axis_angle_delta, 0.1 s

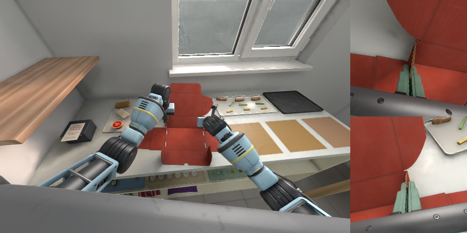R 615 -127 75, 75 0 -66, 3 -100 4, 2. L 599 102 68, 5 -4 -100, 4 -100 5, 2. Base. Head 5 46. Camera 139 7 585, 69 6 -72, 9 -100 0

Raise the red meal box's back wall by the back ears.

right position: -0.2 -0.1 0.0; rotation: -0.11 -0.99 0.00 2.5; gripper: 4.2
left position: -0.2 0.1 0.0; rotation: 0.08 -0.97 0.24 2.1; gripper: 0.1
base: 0.0 0.0 0.0
head: -0.1 -0.2
